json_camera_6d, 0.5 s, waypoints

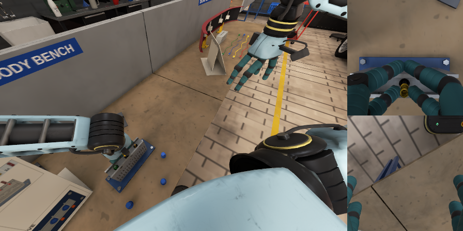R 259 -128 401, 0 61 79, -90 35 -27, 112, tips 19 -66 131, 19 66 131, -19 66 131, -19 -66 131. L -205 130 439, -28 42 86, 55 -66 51, 0, tips 19 5 131, 19 -8 130, -19 -13 131, -19 11 131. Base. Camera 567, 0 -61 -79
{"right": {"position": [0.259, -0.128, 0.401], "rotation": [0.446, 0.708, -0.548, -0.895, 0.352, -0.273], "gripper": 0.112, "thumb": [0.019, -0.066, 0.131], "index": [0.019, 0.066, 0.131], "middle": [-0.019, 0.066, 0.131], "ring": [-0.019, -0.066, 0.131]}, "left": {"position": [-0.205, 0.130, 0.439], "rotation": [-0.786, -0.616, 0.044, 0.549, -0.664, 0.507], "gripper": 0.000, "thumb": [0.019, 0.005, 0.131], "index": [0.019, -0.008, 0.130], "middle": [-0.019, -0.013, 0.131], "ring": [-0.019, 0.011, 0.131]}, "base": [0.000, 0.000, 0.000]}

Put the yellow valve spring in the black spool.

{"right": {"position": [0.258, -0.128, 0.400], "rotation": [0.446, 0.709, -0.547, -0.895, 0.353, -0.273], "gripper": 0.112, "thumb": [0.019, -0.066, 0.131], "index": [0.019, 0.066, 0.131], "middle": [-0.019, 0.066, 0.131], "ring": [-0.019, -0.066, 0.131]}, "left": {"position": [-0.205, 0.144, 0.458], "rotation": [-0.787, -0.616, 0.044, 0.549, -0.665, 0.507], "gripper": 0.000, "thumb": [0.019, 0.003, 0.130], "index": [0.019, -0.005, 0.129], "middle": [-0.019, -0.007, 0.129], "ring": [-0.019, 0.005, 0.129]}, "base": [0.000, 0.000, 0.000]}
